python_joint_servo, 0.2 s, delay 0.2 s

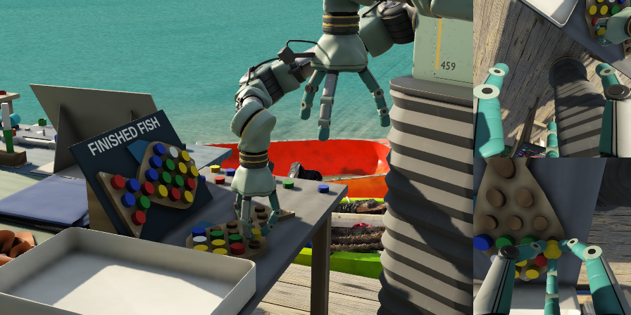R joints 49 46 -68 104 -153 108 108, 447 -251 50, -1 0 -100, -2 100 0, 23, tips 0 -18 146, 17 10 146, -17 10 146. L joints 100 13 -86 98 -119 117 -43, 453 -6 340, 0 0 -100, 0 -100 0, 142, tips 0 82 147, 71 -41 147, -71 -41 147. Torso joints 476. Base. Camera 1198 739 601, -56 -78 -30, -81 58 -1
right.servo_j([0.863, 0.795, -1.186, 1.821, -2.669, 1.876, 1.890])
right.gripper.move(0.023)
right.move_thumb(0.000, -0.018, 0.146)
right.move_index(0.017, 0.010, 0.146)
right.move_middle(-0.017, 0.010, 0.146)
left.servo_j([1.749, 0.221, -1.494, 1.703, -2.071, 2.043, -0.758])
left.gripper.move(0.142)
left.move_thumb(0.000, 0.082, 0.147)
left.move_index(0.071, -0.041, 0.147)
left.move_middle(-0.071, -0.041, 0.147)
torso.move(0.476)
base.move(0.000, 0.000, 0.000)

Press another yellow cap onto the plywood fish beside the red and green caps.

right.servo_j([0.863, 0.789, -1.188, 1.820, -2.671, 1.875, 1.895])
right.gripper.move(0.008)
right.move_thumb(0.000, 0.004, 0.133)
right.move_index(-0.011, -0.007, 0.127)
right.move_middle(0.011, -0.006, 0.127)
